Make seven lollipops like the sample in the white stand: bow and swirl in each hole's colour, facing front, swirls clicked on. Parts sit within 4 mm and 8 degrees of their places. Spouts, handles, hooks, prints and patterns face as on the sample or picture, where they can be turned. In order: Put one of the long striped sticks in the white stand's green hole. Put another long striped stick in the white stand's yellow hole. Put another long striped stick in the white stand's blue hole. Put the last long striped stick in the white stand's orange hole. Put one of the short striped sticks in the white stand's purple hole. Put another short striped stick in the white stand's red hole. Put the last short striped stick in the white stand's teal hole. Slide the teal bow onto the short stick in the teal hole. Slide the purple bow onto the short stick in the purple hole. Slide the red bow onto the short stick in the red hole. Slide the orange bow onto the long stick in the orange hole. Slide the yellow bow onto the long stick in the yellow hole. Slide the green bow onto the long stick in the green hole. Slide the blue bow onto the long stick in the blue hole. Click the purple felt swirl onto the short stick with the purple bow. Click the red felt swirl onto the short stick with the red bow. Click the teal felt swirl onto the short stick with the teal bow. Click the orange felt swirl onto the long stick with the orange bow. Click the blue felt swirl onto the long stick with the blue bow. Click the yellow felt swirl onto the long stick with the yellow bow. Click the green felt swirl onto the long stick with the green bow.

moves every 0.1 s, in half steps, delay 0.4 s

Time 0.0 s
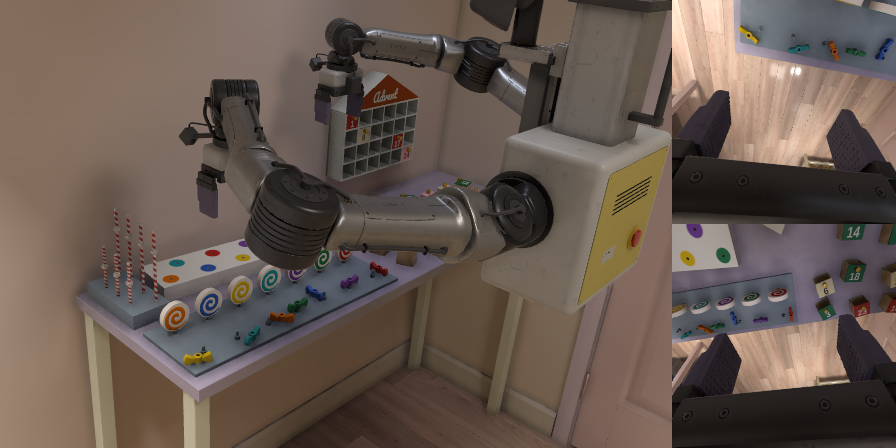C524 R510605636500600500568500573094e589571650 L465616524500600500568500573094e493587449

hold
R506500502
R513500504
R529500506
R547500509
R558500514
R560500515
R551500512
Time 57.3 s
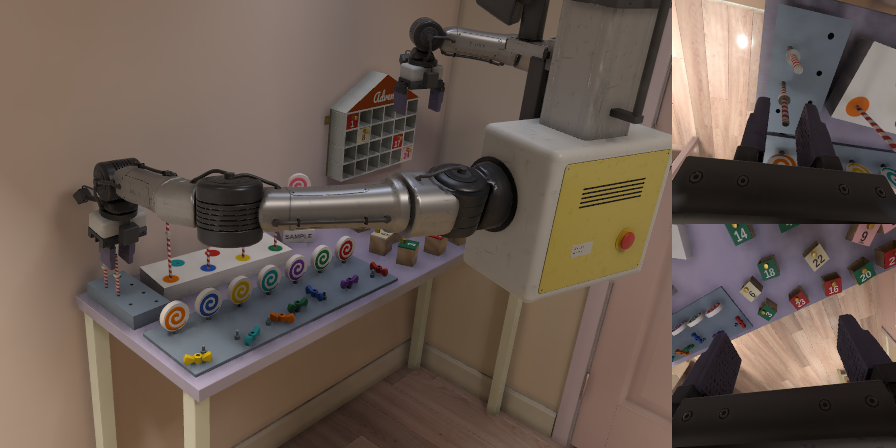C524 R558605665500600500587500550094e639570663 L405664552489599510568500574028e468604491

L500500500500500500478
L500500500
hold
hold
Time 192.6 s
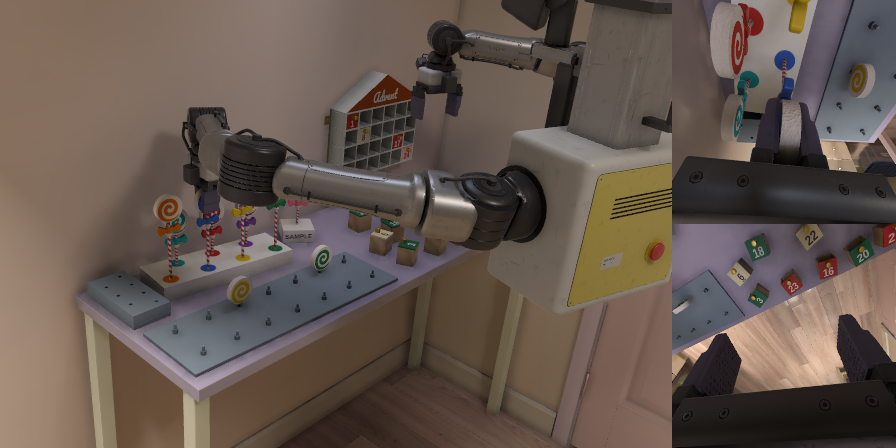C524 R568605656500600500587500550094e649570654 L443645586501600500565500424012e474594511

hold
hold
hold
hold
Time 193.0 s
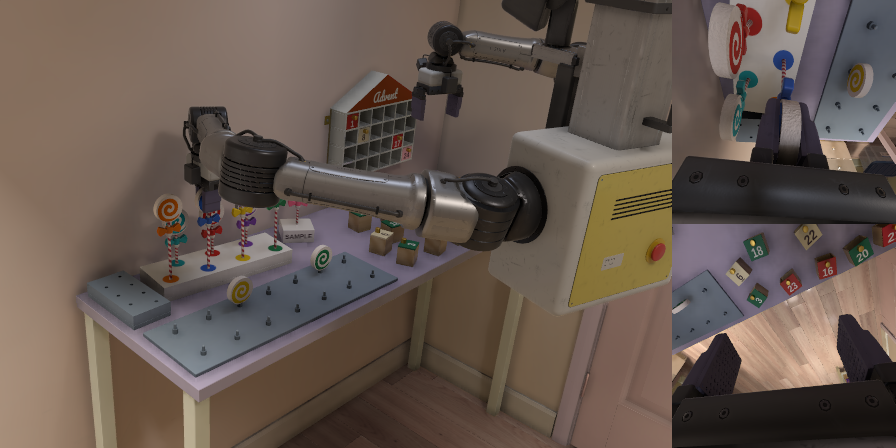C524 R568605656500600500587500550094e649570654 L444644586500600500565500424012e475594510

hold
L498502501500500500509
L497504503502500501509
L498504501502500501509
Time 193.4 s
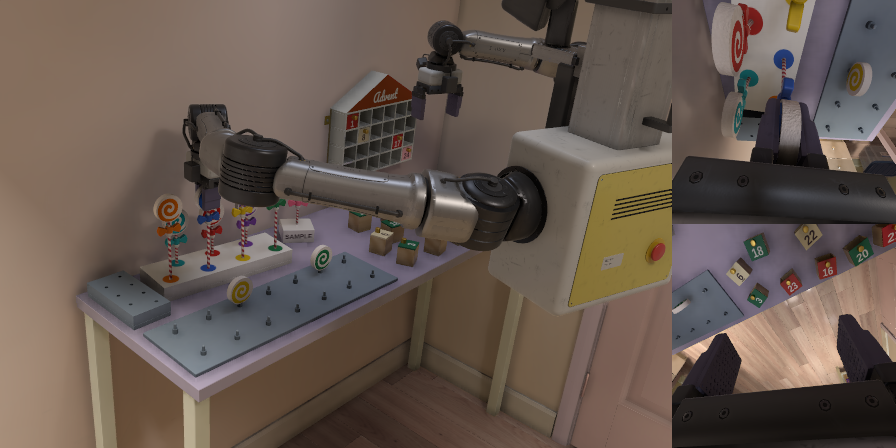C524 R568605656500600500587500550094e649570654 L444644586500600500565500424012e474594510

L499502502502500501509
L499502502502500501509
L499500502502500501509
L499500502502500501509
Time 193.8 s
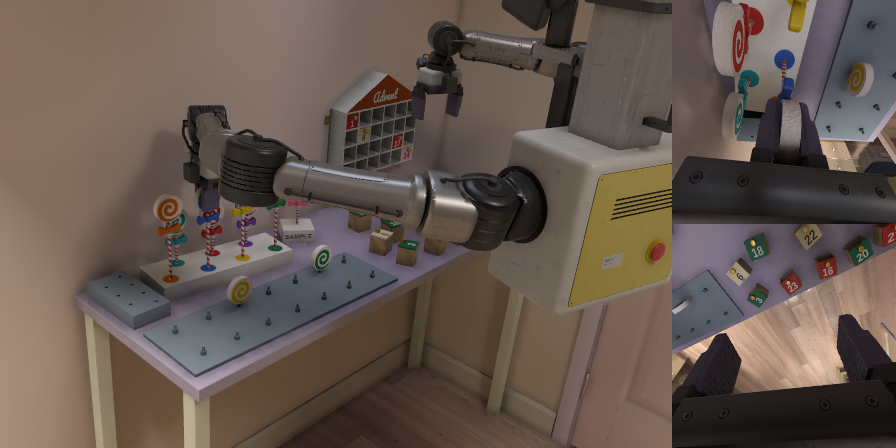C524 R568605656500600500587500550094e649570654 L444644586500600500565500424012e474594510

L499500502502500501510
L499500502502500501504
L500500500500500500515
L501498498
L500492500
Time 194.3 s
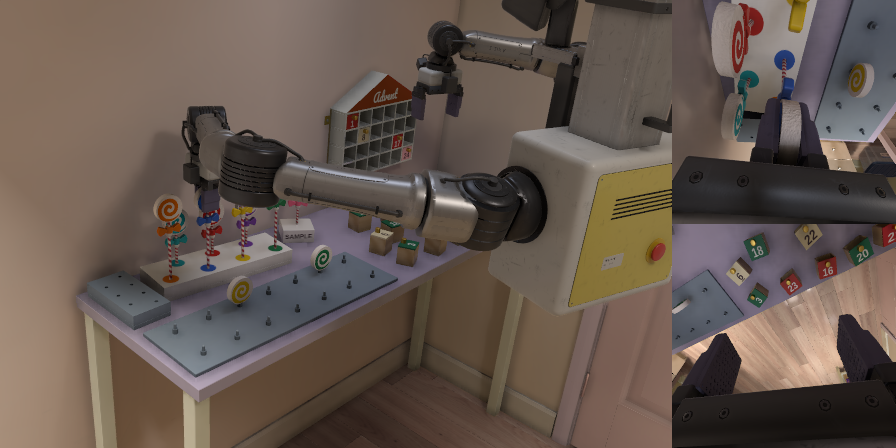C524 R568605656500600500587500550094e649570654 L444645586500600501565500424017e474594511

L500478500
L500466500
L500450500
L500438500e504474501
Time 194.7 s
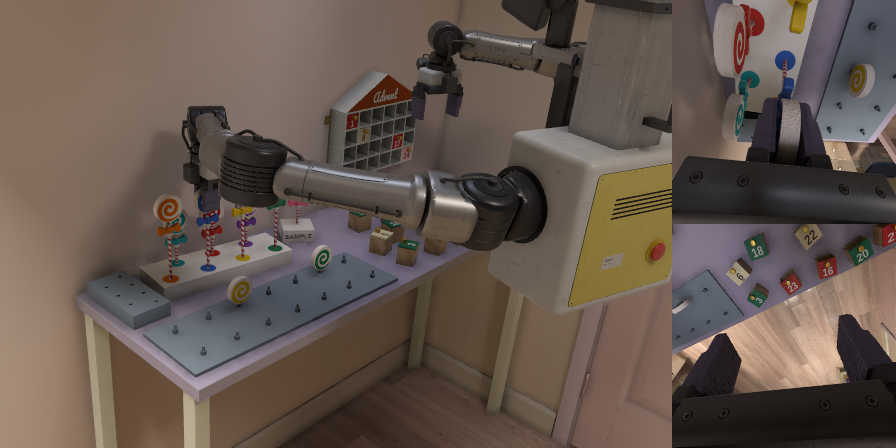C524 R568605656500600500587500550094e649570654 L444644586500600501565500424024e474594511

L500440500e506470502
L503452497500498500497e502482499
L517470478e501494475
L531488457500496500500
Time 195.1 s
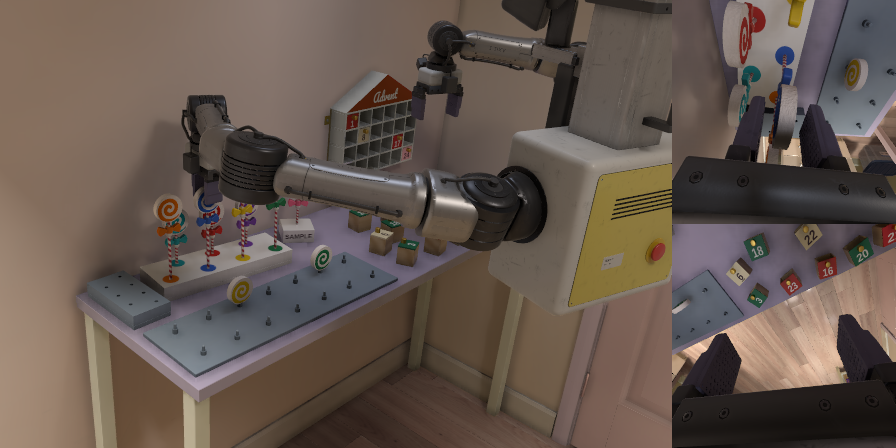C524 R568605656500600500587500550094e649570654 L444635586500600501565501424036e475590510

L544520439500496500500
L550548433498496499500
L551564435498494499497
L548572441
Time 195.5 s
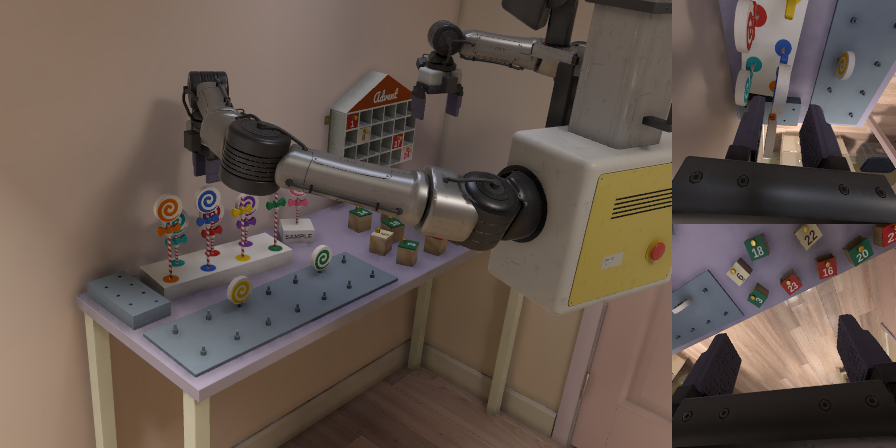C524 R568605656500600500587500550094e649570654 L446626583500600501566501425036e475588505

L540580445501496498500
L534586453501496498500
L526590466498496499500
L518590478498496499500
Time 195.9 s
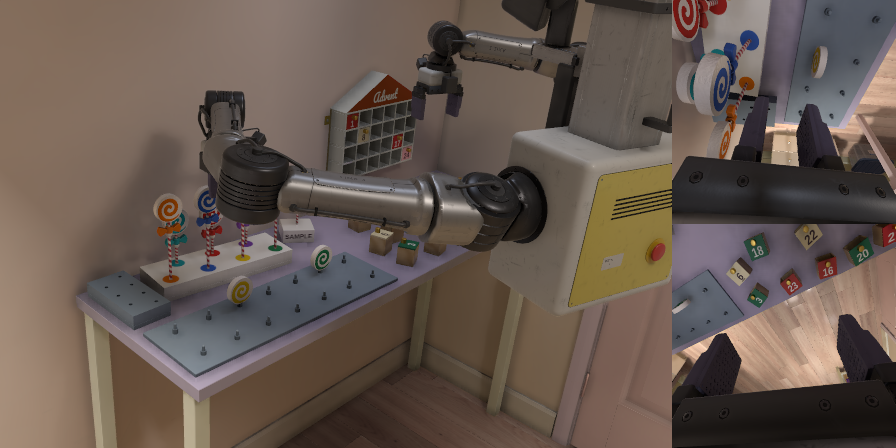C524 R568605656500600500587500550094e649570654 L457637570499600501569501428030e477596488

L510576488500496500500
L504556493
L501532498
L500514500
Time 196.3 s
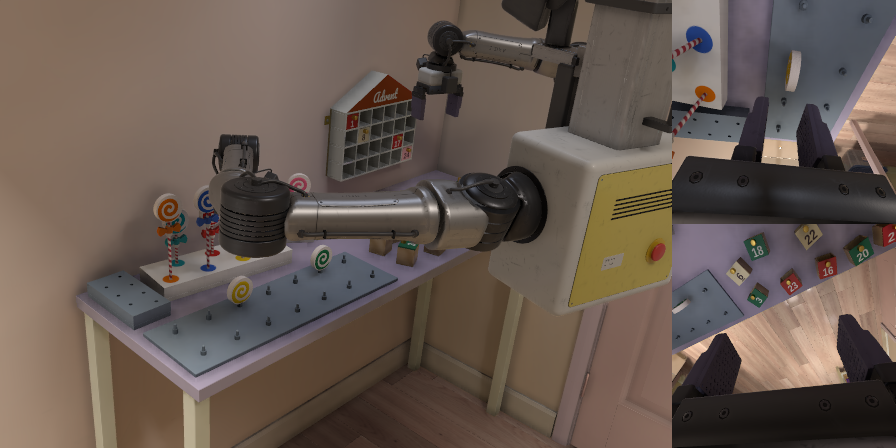C524 R568605656500600500587500550094e649570654 L464656561500600500571500430030e479602481

hold
hold
L500508500
L500520500
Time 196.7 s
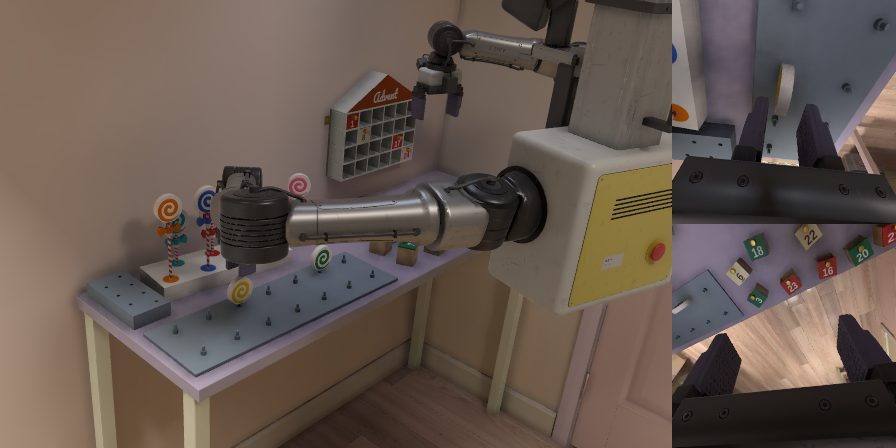C524 R568605656500600500587500550094e649570654 L465666559500600500572500431030e479604481

Re500500500 L500536500e497496510
L499548502
L499550502
L500550500
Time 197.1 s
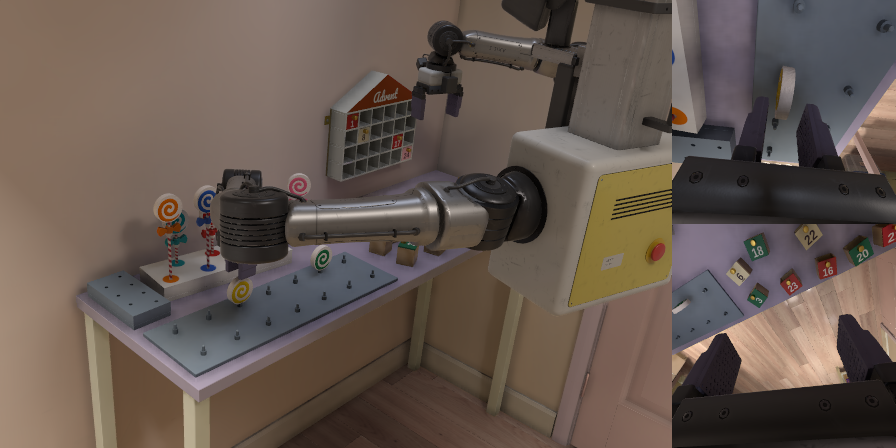C524 R568605656500600500587500550094e649570654 L465669560500600500572500430030e479604481

L500540500
L500526500
L500512500
hold
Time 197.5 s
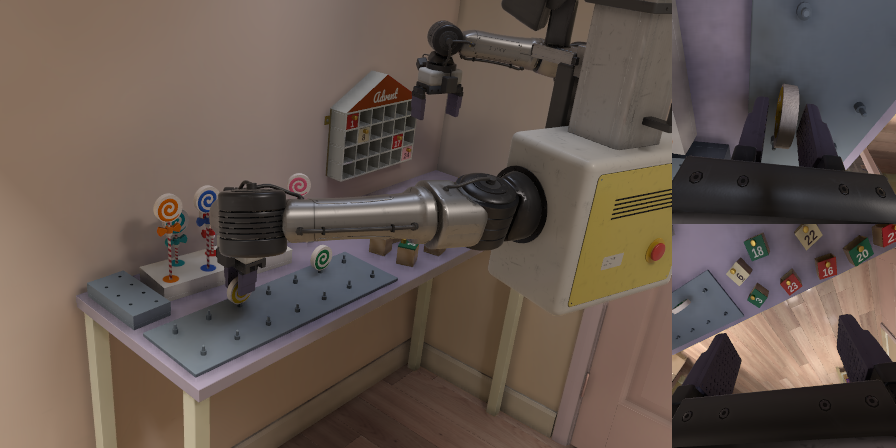C524 R568605656500600500587500550094e649570654 L465679560500600500572500430030e478604484

hold
L500498500500500500479
hold
hold
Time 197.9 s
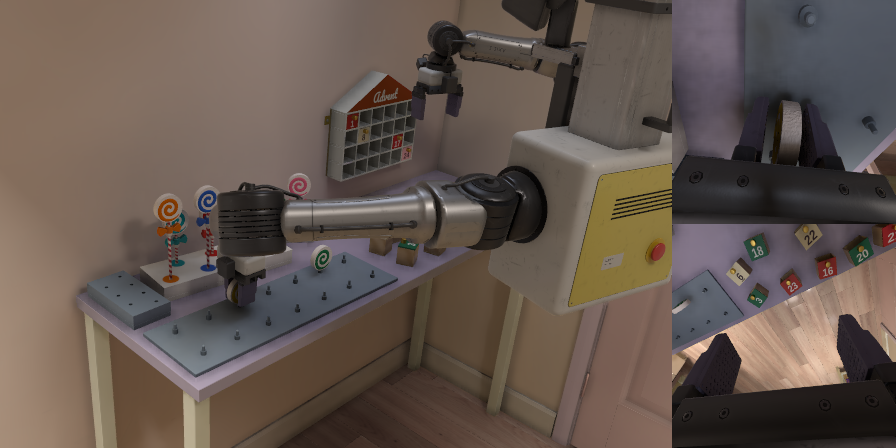C524 R568605656500600500587500550094e649570654 L465683560500600500572500430030e477605485

hold
hold
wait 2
L500500500500500500497
hold
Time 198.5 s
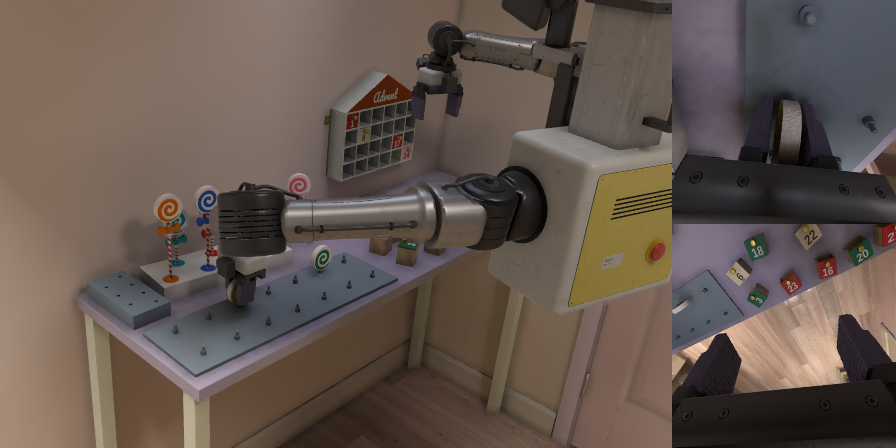C524 R568605656500600500587500550094e649570654 L465683560500600500572500430015e477605485

L500494500500500500497
L500484500500500500497
L500472500500500500497
L500460500500500500497
L499446502500502500497
L500434508500502500505
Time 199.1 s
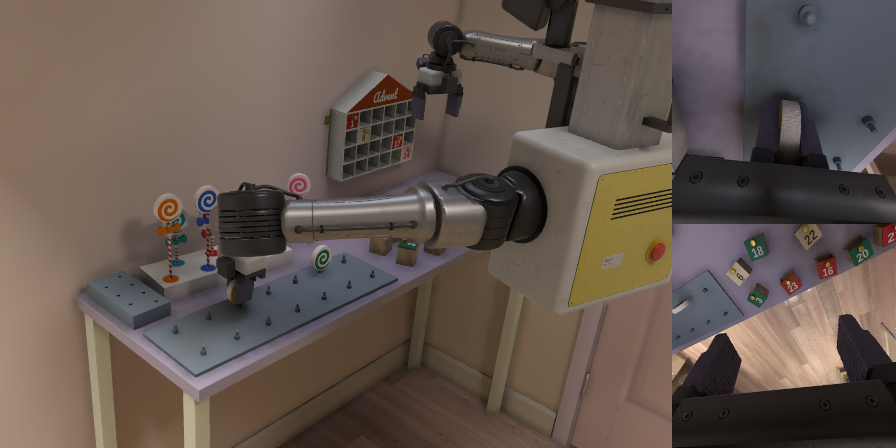C524 R568605656500600500587500550094e649570654 L465682560500600500572500430012e477605485

L499422520499502498500
L497414532499504498500
L497416547e492472537
L496422559498504499500e490466551
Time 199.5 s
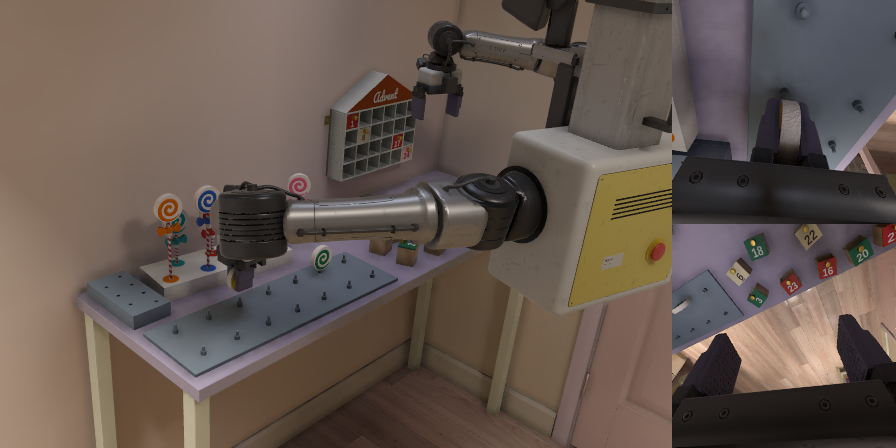C524 R568605656500600500587500550094e649570654 L465672560500600500571500430012e478604482

L495430569498504499500e490464566
L496436574501504498500e492464573
L495442579501504498500
L494446581500504500500
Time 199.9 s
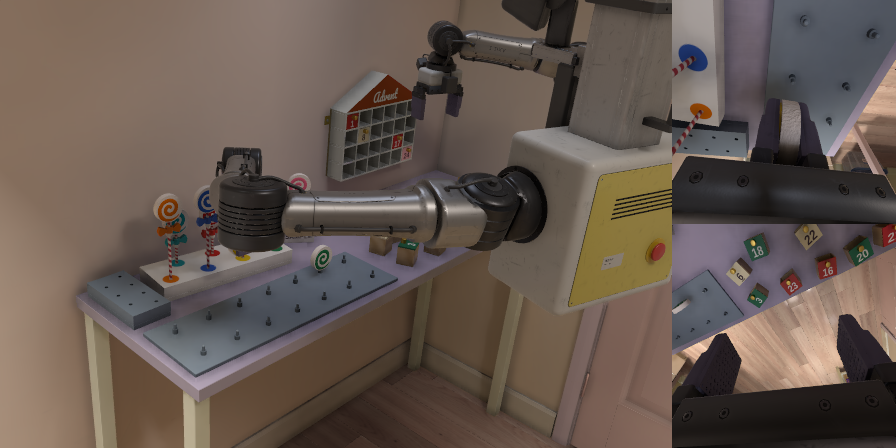C524 R568605656500600500587500550094e649570654 L464654568501600500570499428012e476598490

L495450584500504500500
L496454582500504500500
L495470569
L498488553500502500500e510486555
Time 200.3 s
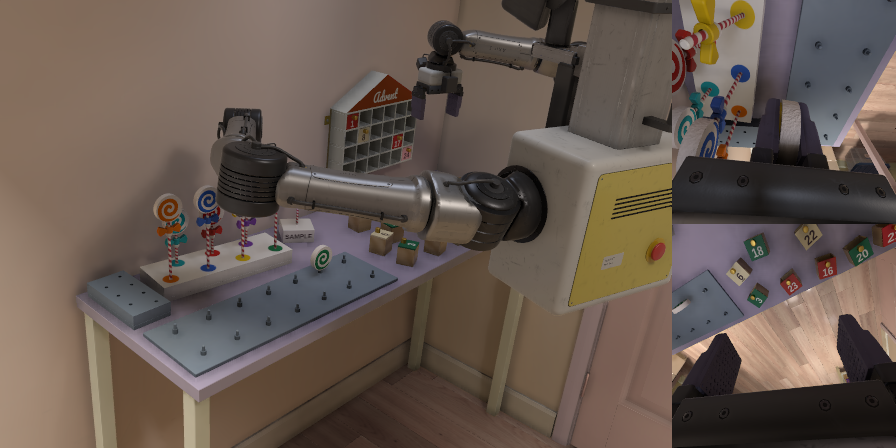C524 R568605656500600500587500550094e649570654 L462640585502600499567498426012e475591507

L498504529e506492531
L500512508
L498512499
hold
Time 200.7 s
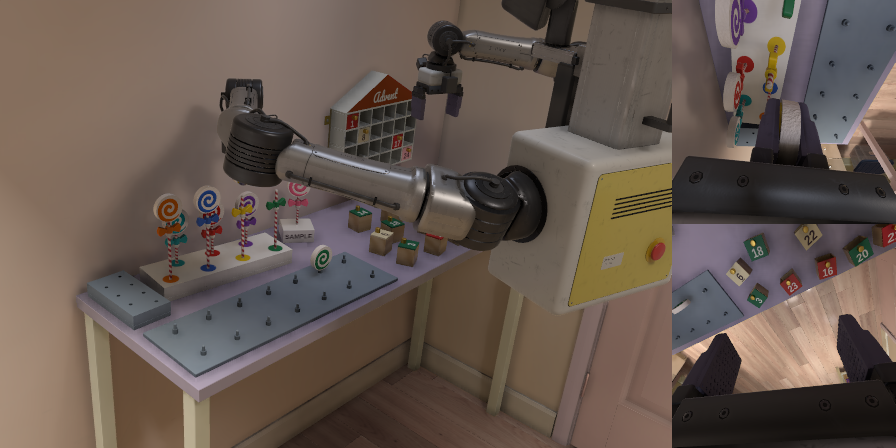C524 R568605656500600500587500550094e649570654 L461632601502600499566497425012e476586522

hold
L500500500
hold
hold
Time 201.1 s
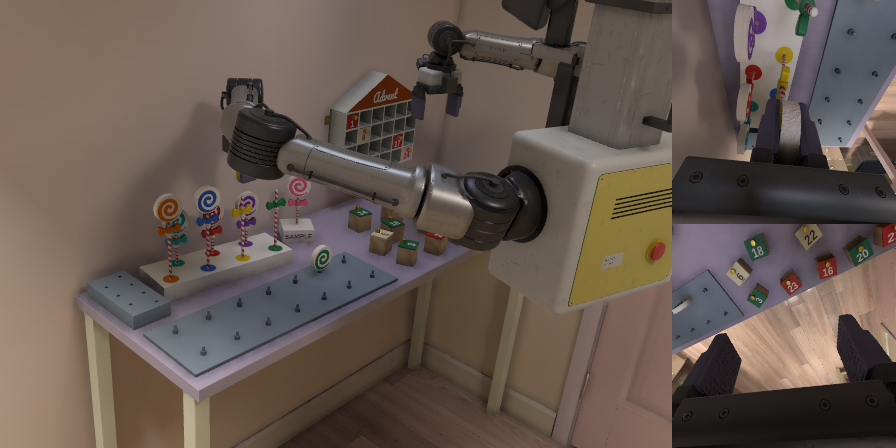C524 R568605656500600500587500550094e649570654 L461634603502600499565497424012e477587524

L495514495
L490528491
L492532492
L499526498
L502520501
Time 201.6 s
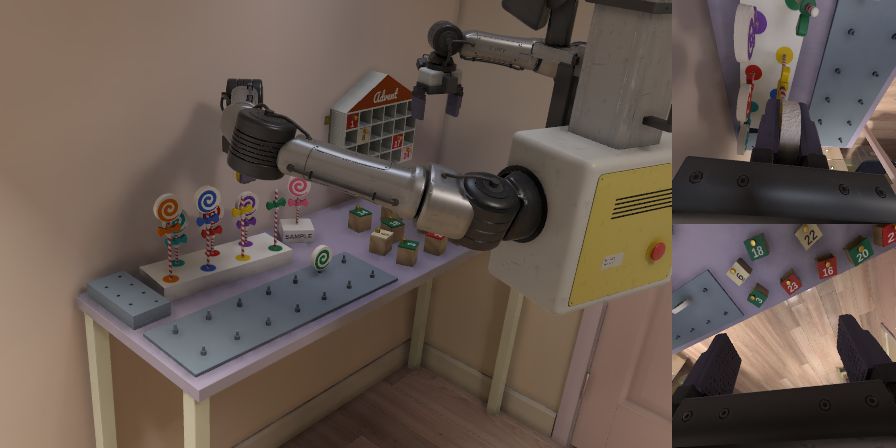C524 R568605656500600500587500550094e649570654 L461635603502600499565498424012e476587523

L502516501
L502518499
L505522495
L507528496501500502500
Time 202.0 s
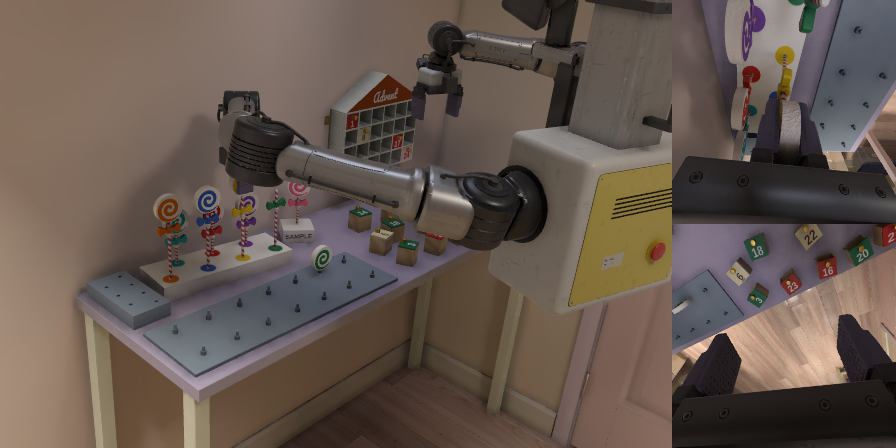C524 R568605656500600500587500550094e649570654 L460641602502600499565497424012e476590523

L507530496503500505500
L503526497
L503524497
L503508497
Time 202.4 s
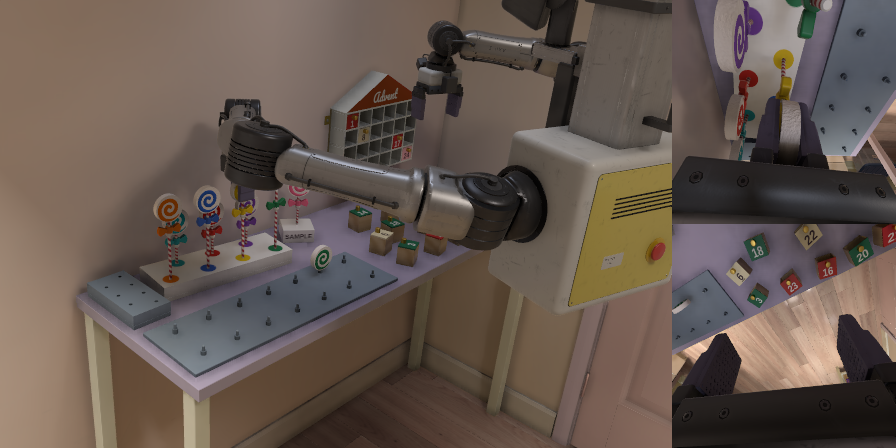C524 R568605656500600500587500550094e649570654 L461645601501600499565498424012e475592522

L503492497e502490494
L501488498502500501500
hold
hold
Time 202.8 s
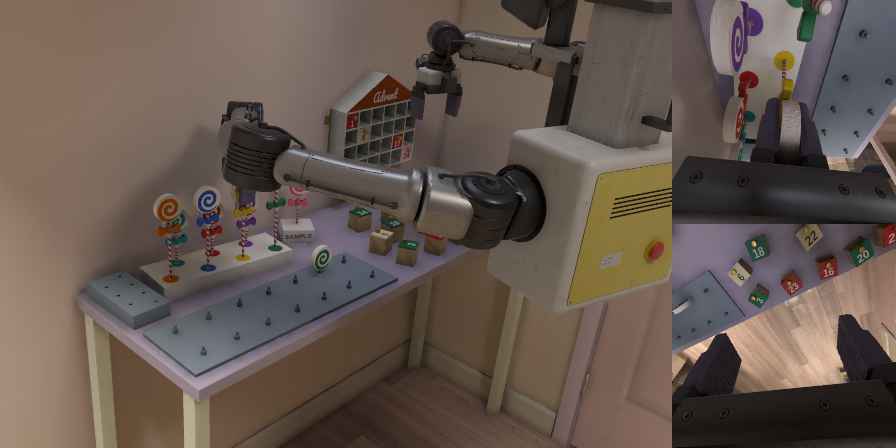C524 R568605656500600500587500550094e649570654 L461645601500600499565499424012e475592521

hold
hold
hold
L498502501500500500509
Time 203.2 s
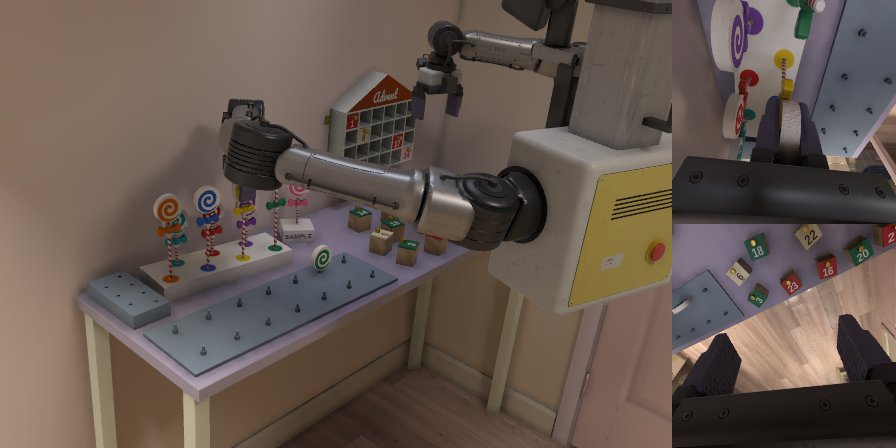C524 R568605656500600500587500550094e649570654 L461643601500600500565500424012e475590521

L498504501500500500509
L499504502502500501509
L500502500502500501509
L498502499502500501509
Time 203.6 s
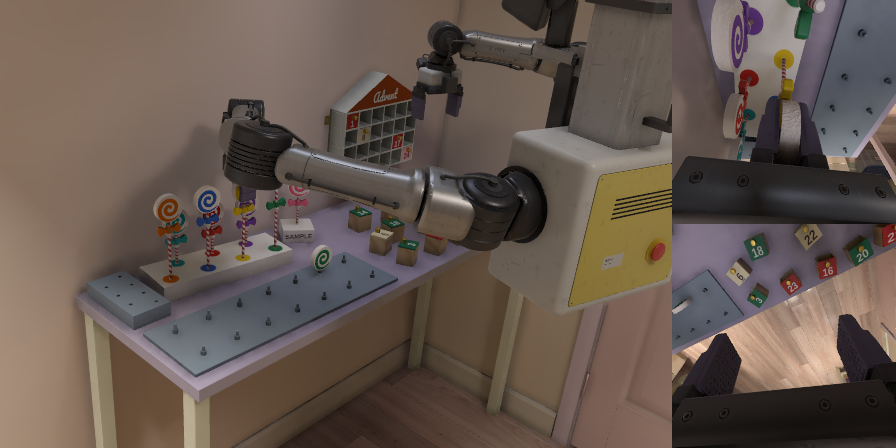C524 R568605656500600500587500550094e649570654 L461644601500600500565500424012e476590521

L499500502502500501509
L499500502502500501509
L499500502500500500510
L499500502500500500504
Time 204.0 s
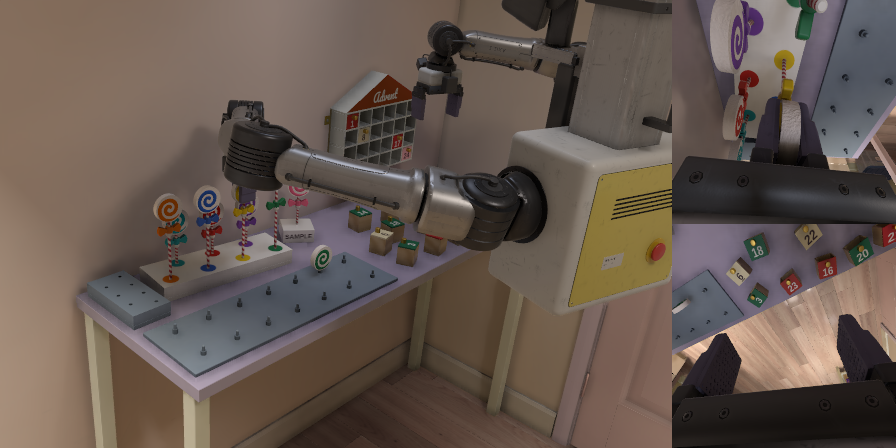C524 R568605656500600500587500550094e649570654 L461644601500600501565500424012e475591521

L500500500500500500515
L501498498
L500492500
L500480500
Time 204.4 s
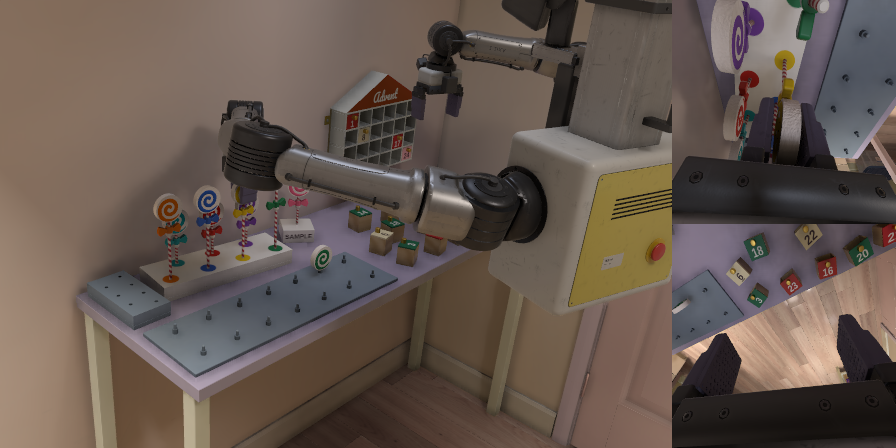C524 R568605656500600500587500550094e649570654 L461644601500600500565500424022e475591521

L500464500
L500448500
L500438500
L500442500
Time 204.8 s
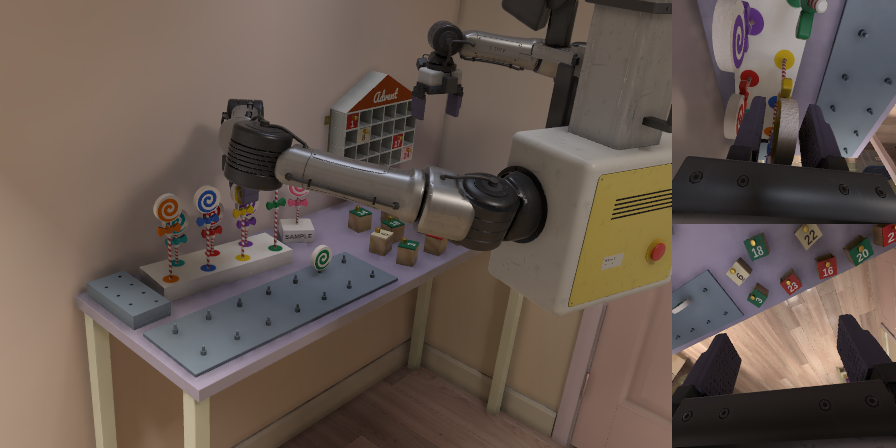C524 R568605656500600500587500550094e649570654 L461642601500600500565500424036e476590521

L504450501500500500497e506474500
L521460500500498500500
L541468501500496500500
L562504501500496500500
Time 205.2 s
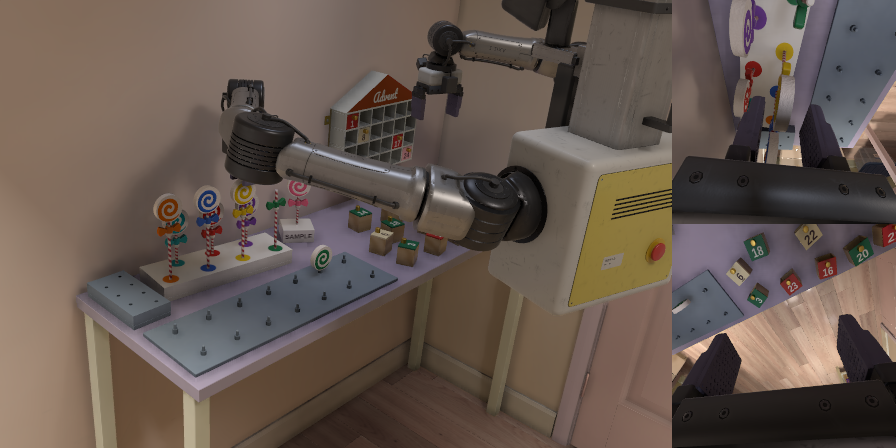C524 R568605656500600500587500550094e649570654 L461630601500600501565500424036e476586521

L577540500500496500497
L579562499500496500500
L575566500500496500500
L573568499501496498500e498514508
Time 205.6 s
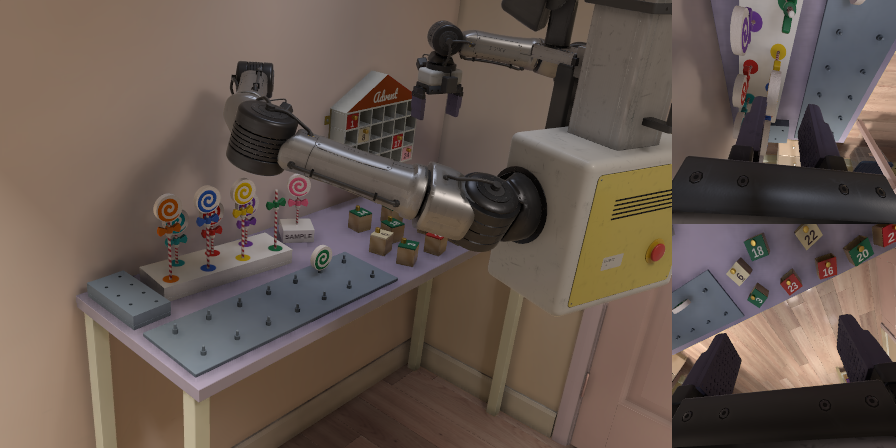C524 R568605656500600500587500550094e649570654 L469625601500600501567501426033e477583520

L571572499499496498500e500512516
L568574500
L566576500500496500500
L560574500
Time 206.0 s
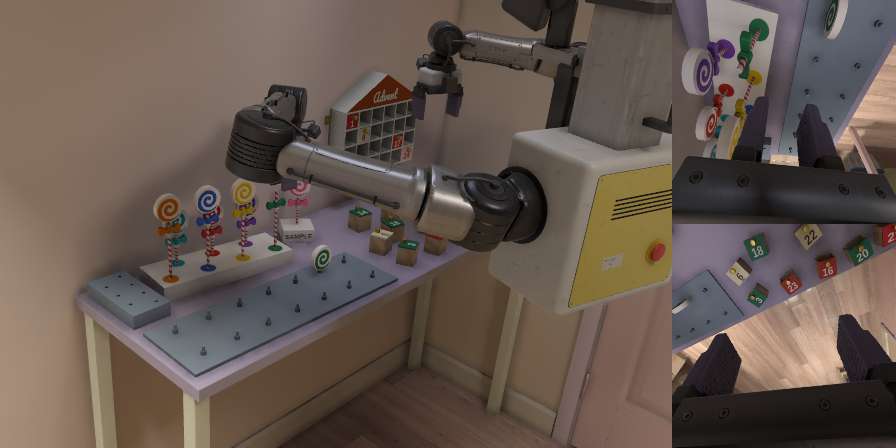C524 R568605656500600500587500550094e649570654 L486639602500600501569501428030e476587520

L552572500500498500500
L537562502500498500500
L520548501e503514519
L506528500
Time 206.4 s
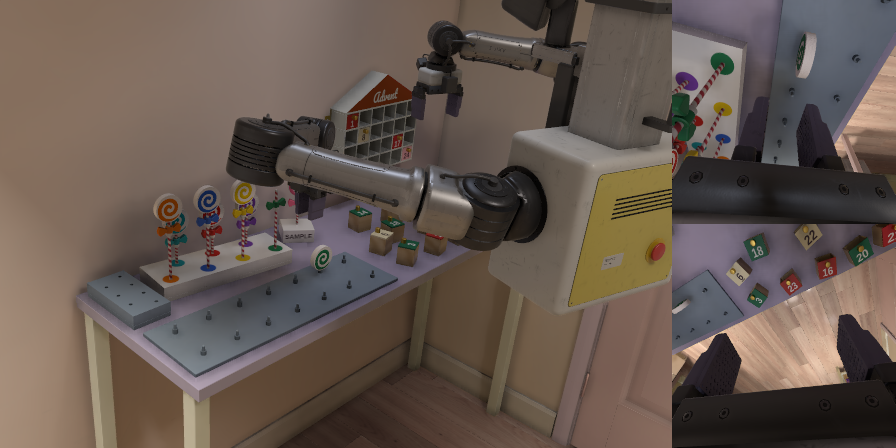C524 R568605656500600500587500550094e649570654 L500655602500600500571500430030e476592526

L501512498
hold
hold
hold
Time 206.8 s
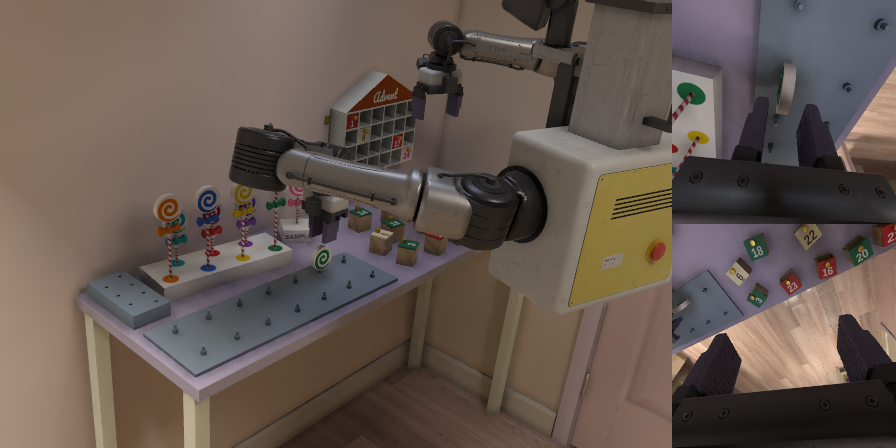C524 R568605656500600500587500550094e649570654 L506666602499600500572500430030e476595530

L499508502
L499520502
L502536501
L502546501
L500554500
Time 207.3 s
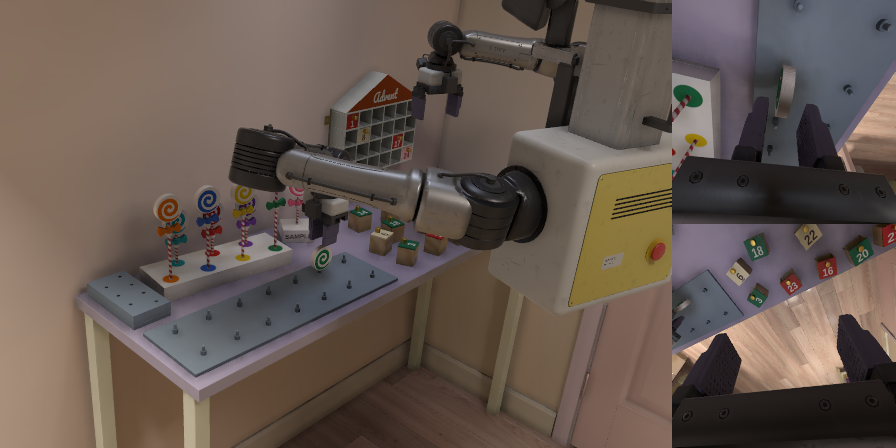C524 R568605656500600500587500550094e649570654 L505667602500600500572500430030e476596530

L500552500
L500540500
L500524500
L500510500
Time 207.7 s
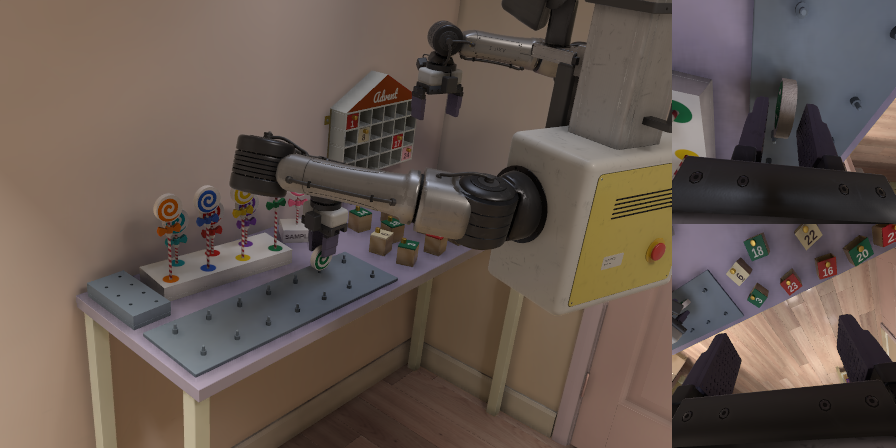C524 R568605656500600500587500550094e649570654 L506677602500600500572500430030e476601532

hold
L500500500
L500500500500500500479
hold
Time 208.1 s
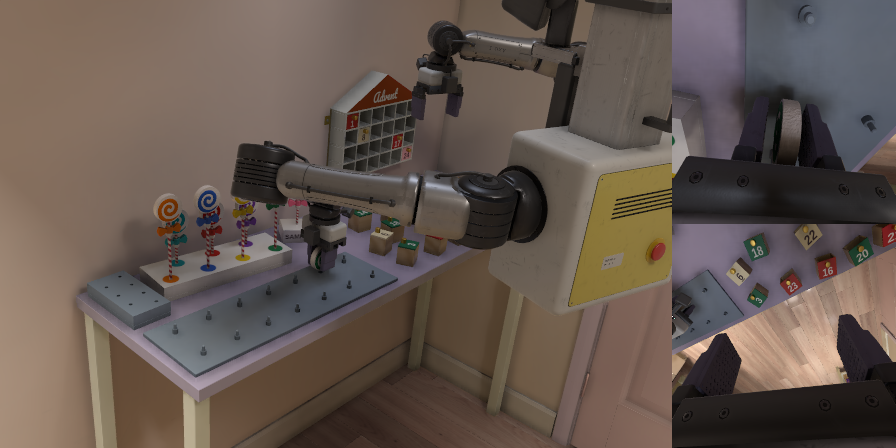C524 R568605656500600500587500550094e649570654 L506683602500600500572500430030e477604533

hold
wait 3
L500500500500500500497
hold
L500496500500500500497e500490500
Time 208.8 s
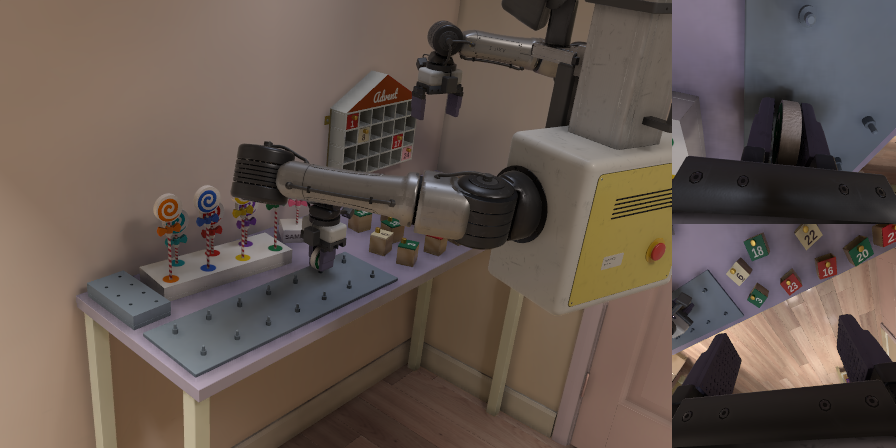C524 R568605656500600500587500550094e649570654 L506683602500600500572500430012e477604533

L500490500500500500497
L500478500500500500497
L500466500500500500497
L496454501500500500497
L488444505501502498505
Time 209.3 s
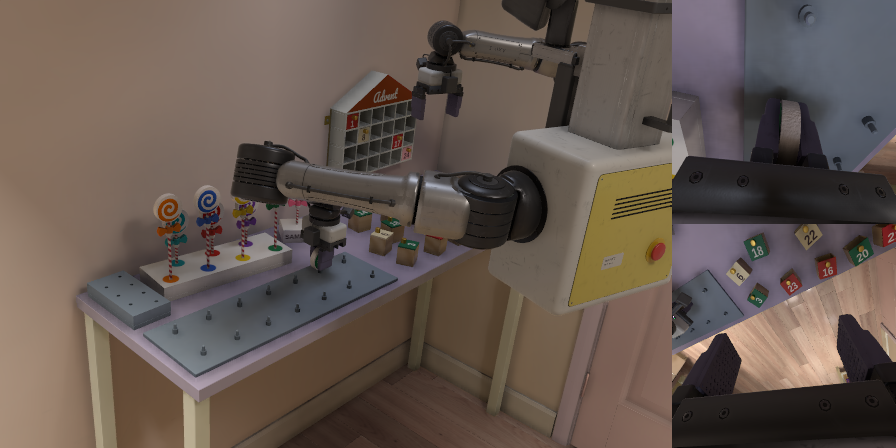C524 R568605656500600500587500550094e649570654 L506682602500600500572500430012e477602533

L480432511
L469422516500502500500
L459418522502504501500e501462488
L454418523502506501500
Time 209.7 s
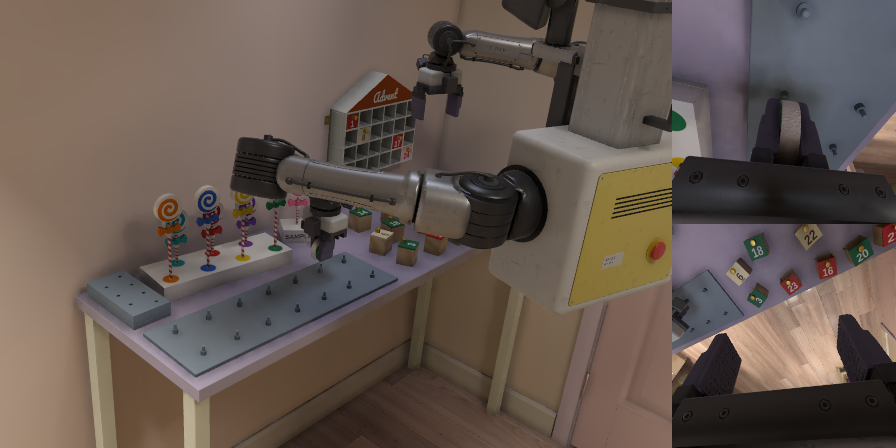C524 R568605656500600500587500550094e649570654 L505674602500600500572500430012e476599531

L452420524502506501500
L451422526502504499500
L449424525502504499500
L447426527502504501500e508474510
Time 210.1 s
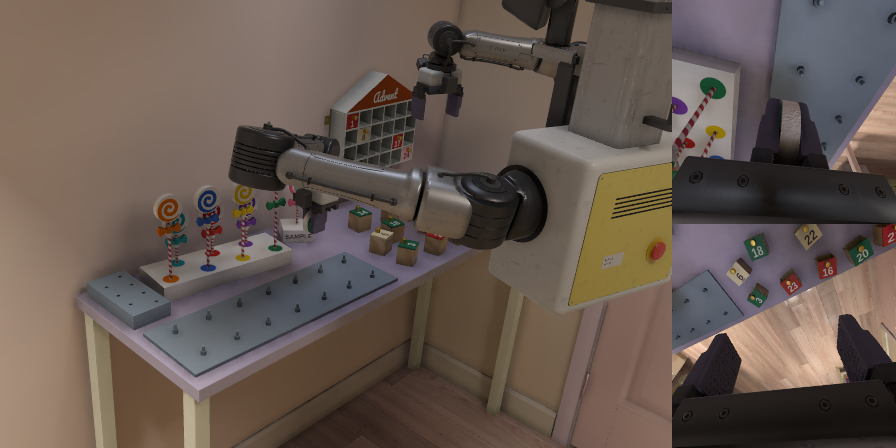C524 R568605656500600500587500550094e649570654 L498657606500600502570501428012e477591528

L452438524502504501500e508474515
L459456520502504501500
L473480513
L488502507
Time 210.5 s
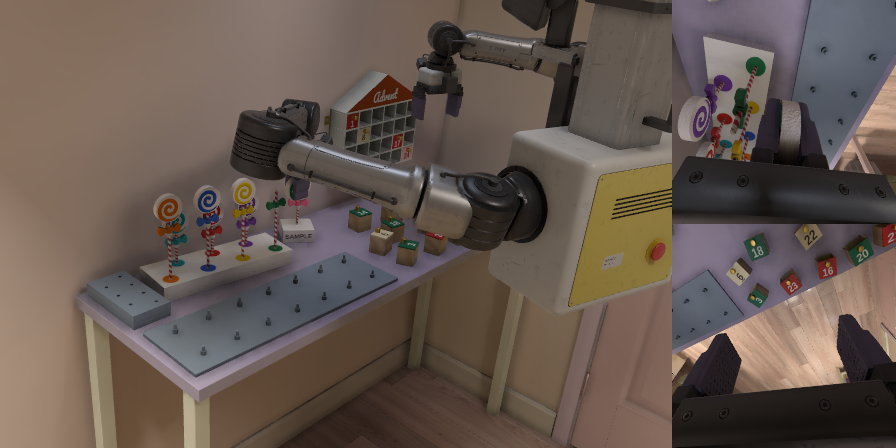C524 R568605656500600500587500550094e649570654 L487640611501600503567501426012e478586529

L498512501500500500500
L500508500
hold
hold
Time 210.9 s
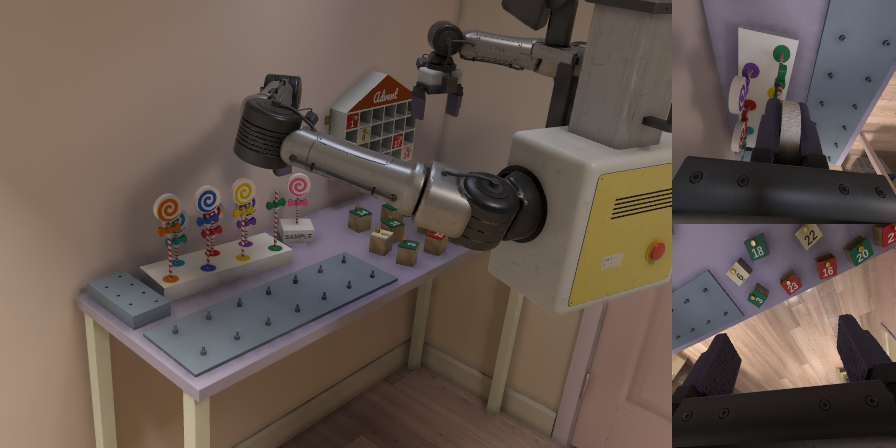C524 R568605656500600500587500550094e649570654 L479632615501600504565502424012e478584531

L496516499
L493532496
L495534496
L498526499
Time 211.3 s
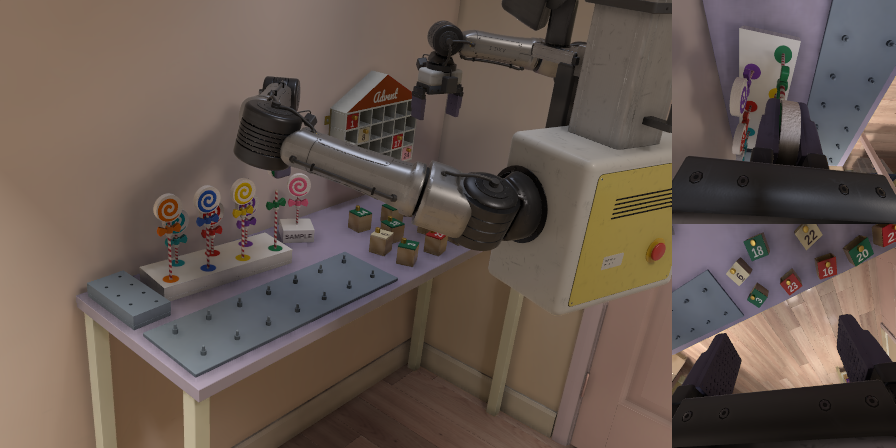C524 R568605656500600500587500550094e649570654 L479633615501600504565502424012e478585531

L499518502
L502516501
L503520503498500501500
L503524505496502501500
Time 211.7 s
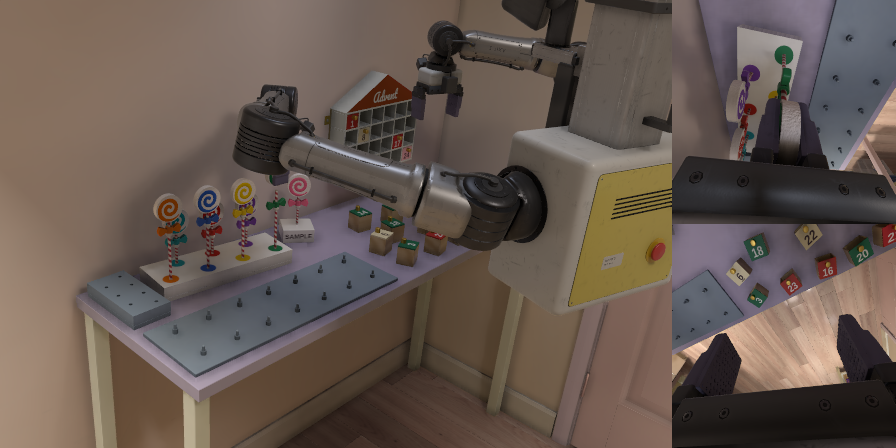C524 R568605656500600500587500550094e649570654 L478639614501600504565502424012e478588531

L502528507496502501500
L502530507495500503500e505504520
L501528502
L502526499
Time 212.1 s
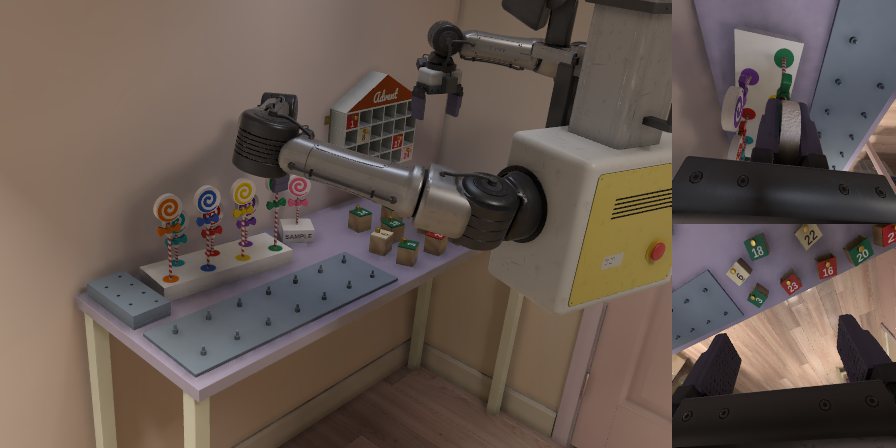C524 R568605656500600500587500550094e649570654 L478644615501600503565502424012e478590533

L503510497
L503494497
L501490498
hold
